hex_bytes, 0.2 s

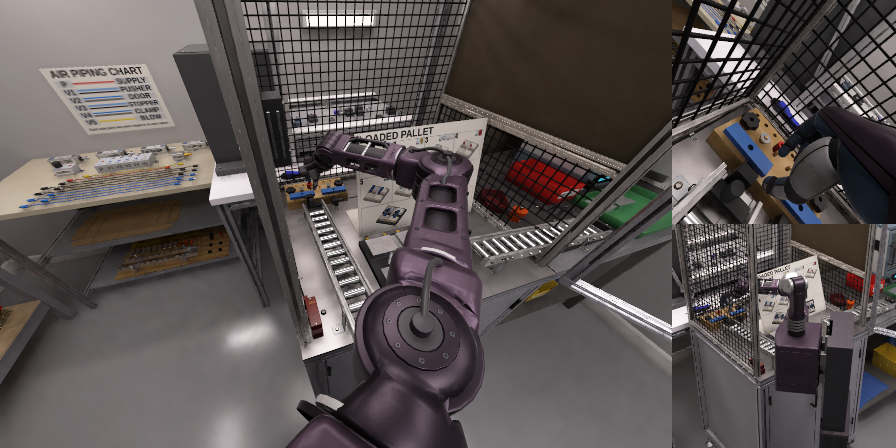R -79 400 620, -7 99 11, -48 -13 87, 15, tips 13 20 104, 12 58 105, 6 36 62, -8 34 55, -18 33 50. Base. Head -60 43. Camera 514, 0 68 73, 100 0 0

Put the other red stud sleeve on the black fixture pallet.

7CE9478627F47E19CAD1A800800800800800800800800800800800800800800800800800800800800
